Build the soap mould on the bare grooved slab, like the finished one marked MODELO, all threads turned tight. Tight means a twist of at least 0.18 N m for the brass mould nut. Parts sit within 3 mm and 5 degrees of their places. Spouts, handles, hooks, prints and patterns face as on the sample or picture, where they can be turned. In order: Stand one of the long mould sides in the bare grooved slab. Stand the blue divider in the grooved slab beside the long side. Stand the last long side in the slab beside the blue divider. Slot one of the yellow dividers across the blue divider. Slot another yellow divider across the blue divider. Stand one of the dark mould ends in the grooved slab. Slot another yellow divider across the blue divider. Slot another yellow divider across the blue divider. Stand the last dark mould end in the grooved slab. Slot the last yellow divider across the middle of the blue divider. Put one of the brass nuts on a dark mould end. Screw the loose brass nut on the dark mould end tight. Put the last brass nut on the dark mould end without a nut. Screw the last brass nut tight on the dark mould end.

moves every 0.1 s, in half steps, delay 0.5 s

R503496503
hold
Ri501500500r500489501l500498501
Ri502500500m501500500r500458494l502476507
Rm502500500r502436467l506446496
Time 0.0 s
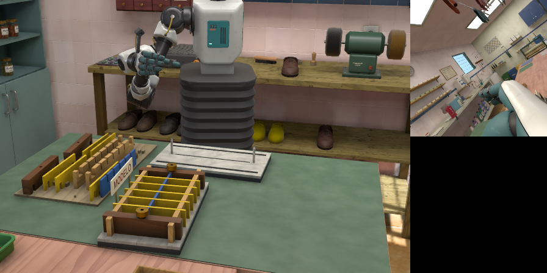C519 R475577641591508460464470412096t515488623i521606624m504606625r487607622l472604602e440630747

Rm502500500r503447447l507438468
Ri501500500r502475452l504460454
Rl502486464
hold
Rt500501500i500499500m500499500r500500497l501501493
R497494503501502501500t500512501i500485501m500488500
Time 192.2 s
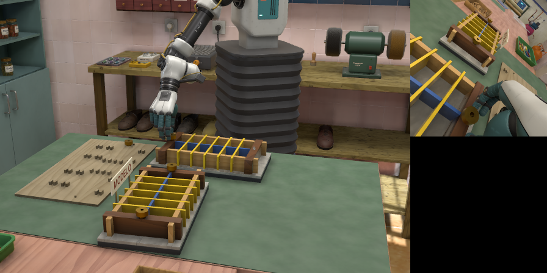C519 R472636642500600500475500403034t515522625i524572626m506571625r490540566l479539560e472597745

R440496525
R445498498t499499500
R476498473
R527494465
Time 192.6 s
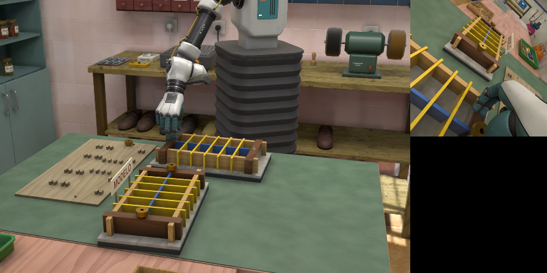C519 R480636637500600500475500403035t515521625i524571625m506571625r490540566l479539560e481601741

R560494475
R540496500t503502500
R500496520t504506500
R480498522
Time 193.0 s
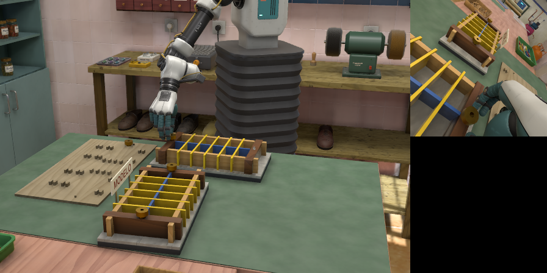C519 R472636642500600500475500403034t515523624i524572626m506571625r490540566l479539560e472597745

Rt500501500
hold
hold
hold
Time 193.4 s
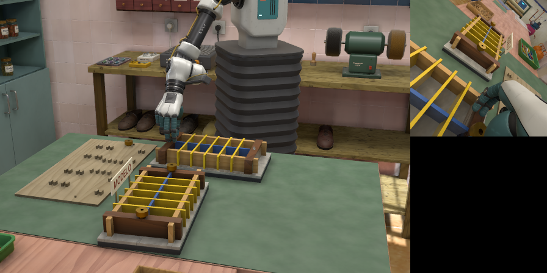C519 R478636637500600500475500403036t514520624i524571625m506571625r490540566l479539560e481601740

hold
R521498507
R531500514
R498500521
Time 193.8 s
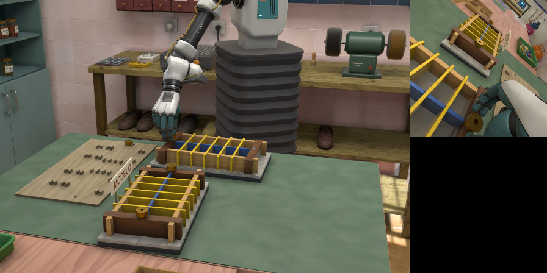C519 R475636640500600500475500403033t515523624i524571625m506571625r490540566l479539560e477600743

R453498518
R448498495m500496499
R472498472
R524496465
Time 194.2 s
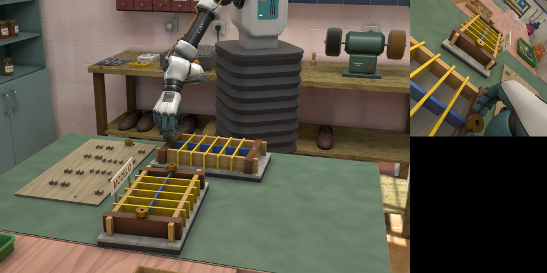C519 R477636640500600500475500403033t515523624i524571625m506571625r490540566l479539560e478600743

R561496476
R561496507
R529496533t504505500
R476498541
